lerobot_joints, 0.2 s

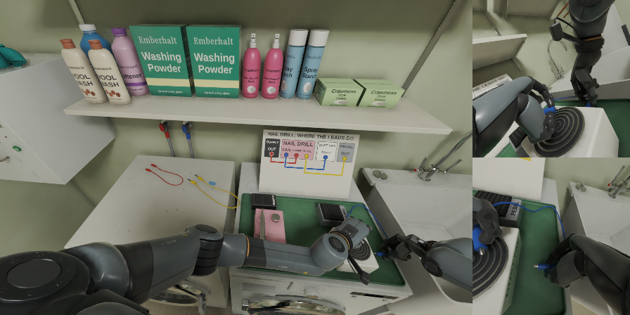R joints 39 81 -77 95 73 -28 52, 522 -400 31, -22 31 -92, 93 -22 -30, 0, tips 19 41 122, 25 63 123, 6 44 75, -13 40 67. L joints 43 -3 -79 57 -39 -32 104, 528 -290 88, 35 -42 -84, -75 42 -52, 0, tips 17 -34 106, 25 -56 110, 6 -45 64, -14 -43 56. Torso joints 791. Base. Camera 128 27 704, 71 23 -66, 31 -95 0
{"right_j1.pos": 38.7, "right_j2.pos": 80.7, "right_j3.pos": -76.7, "right_j4.pos": 95.2, "right_j5.pos": 73.1, "right_j6.pos": -27.8, "right_j7.pos": 52.0, "right_grip.pos": 0, "right_thumb_x.pos": 19.2, "right_thumb_y.pos": 40.6, "right_thumb_z.pos": 122.2, "right_index_x.pos": 25.0, "right_index_y.pos": 63.1, "right_index_z.pos": 123.3, "right_middle_x.pos": 5.6, "right_middle_y.pos": 43.9, "right_middle_z.pos": 74.8, "right_ring_x.pos": -13.1, "right_ring_y.pos": 40.5, "right_ring_z.pos": 66.7, "left_j1.pos": 42.8, "left_j2.pos": -2.7, "left_j3.pos": -78.6, "left_j4.pos": 57.0, "left_j5.pos": -38.5, "left_j6.pos": -31.6, "left_j7.pos": 104.2, "left_grip.pos": 0, "left_thumb_x.pos": 16.9, "left_thumb_y.pos": -34.1, "left_thumb_z.pos": 106.1, "left_index_x.pos": 24.7, "left_index_y.pos": -55.5, "left_index_z.pos": 109.6, "left_middle_x.pos": 5.6, "left_middle_y.pos": -44.6, "left_middle_z.pos": 64.0, "left_ring_x.pos": -13.6, "left_ring_y.pos": -43.1, "left_ring_z.pos": 55.9, "t1.pos": 790.8, "forward.pos": 0.0, "left.pos": 0.0, "turn_left.pos": 0.0}

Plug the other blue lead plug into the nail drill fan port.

{"right_j1.pos": 38.2, "right_j2.pos": 80.3, "right_j3.pos": -76.7, "right_j4.pos": 96.9, "right_j5.pos": 69.3, "right_j6.pos": -28.2, "right_j7.pos": 56.2, "right_grip.pos": 0, "right_thumb_x.pos": 22.7, "right_thumb_y.pos": 57.0, "right_thumb_z.pos": 115.4, "right_index_x.pos": 23.7, "right_index_y.pos": 49.7, "right_index_z.pos": 118.5, "right_middle_x.pos": 5.6, "right_middle_y.pos": 43.9, "right_middle_z.pos": 74.1, "right_ring_x.pos": -13.1, "right_ring_y.pos": 40.5, "right_ring_z.pos": 66.0, "left_j1.pos": 44.2, "left_j2.pos": -3.4, "left_j3.pos": -80.7, "left_j4.pos": 53.6, "left_j5.pos": -41.3, "left_j6.pos": -31.0, "left_j7.pos": 110.0, "left_grip.pos": 0, "left_thumb_x.pos": 19.2, "left_thumb_y.pos": -37.1, "left_thumb_z.pos": 106.1, "left_index_x.pos": 24.7, "left_index_y.pos": -46.5, "left_index_z.pos": 103.6, "left_middle_x.pos": 5.6, "left_middle_y.pos": -44.6, "left_middle_z.pos": 63.9, "left_ring_x.pos": -13.5, "left_ring_y.pos": -43.2, "left_ring_z.pos": 55.9, "t1.pos": 790.7, "forward.pos": 0.0, "left.pos": 0.0, "turn_left.pos": 0.0}
